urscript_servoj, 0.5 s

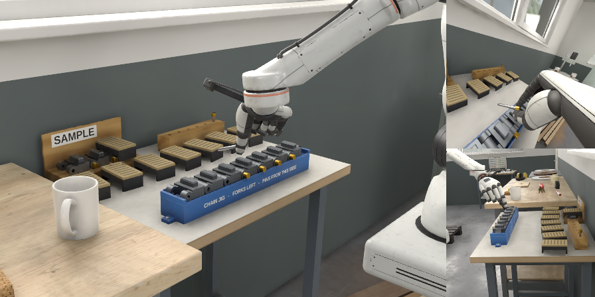R joints -47 6 120 -86 91 120, 525 171 126, 41 -14 -90, 35 -89 30, 0, tips 21 51 176, 23 80 178, 9 64 90, -15 60 80, -31 59 73. Torso joints 430. Base. Camera -282 1168 538, 62 -71 -32, -75 -66 2
servoj([-0.8191, 0.1128, 2.0932, -1.5067, 1.5931, 2.0928])
rq_move(254)
set_thumb([0.021, 0.051, 0.176])
set_index([0.023, 0.080, 0.178])
set_middle([0.009, 0.064, 0.090])
set_ring([-0.015, 0.060, 0.080])
set_little([-0.031, 0.059, 0.073])
set_torso([0.430])
set_base([0.000, 0.000, 0.0000])

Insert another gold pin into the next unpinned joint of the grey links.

servoj([-1.0980, 0.1257, 2.1240, -1.3108, 1.7249, 2.6792])
rq_move(255)
set_thumb([0.022, 0.059, 0.174])
set_index([0.024, 0.072, 0.175])
set_middle([0.009, 0.064, 0.089])
set_little([-0.030, 0.059, 0.073])
set_base([0.000, 0.000, -0.0001])
